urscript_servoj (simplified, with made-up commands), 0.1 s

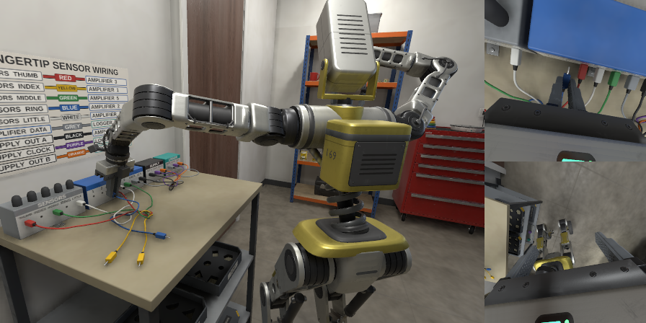R joints 151 47 -108 114 -42 101 -115, 290 -180 352, 0 0 -100, 0 -100 0, 110. L joints 59 111 -84 87 93 -54 35, 238 696 52, 16 24 -96, 84 -55 0, 12. Torso joints 372. Base. Camera -596 425 388, 94 -20 -27, -20 -98 4
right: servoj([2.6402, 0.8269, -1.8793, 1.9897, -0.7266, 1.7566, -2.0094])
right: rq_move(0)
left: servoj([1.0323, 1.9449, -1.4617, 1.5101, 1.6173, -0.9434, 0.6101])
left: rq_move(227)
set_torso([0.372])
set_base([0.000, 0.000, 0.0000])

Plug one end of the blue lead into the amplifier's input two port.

left: servoj([1.0386, 1.8916, -1.4323, 1.3971, 1.6996, -1.0574, 0.5109])
left: rq_move(254)
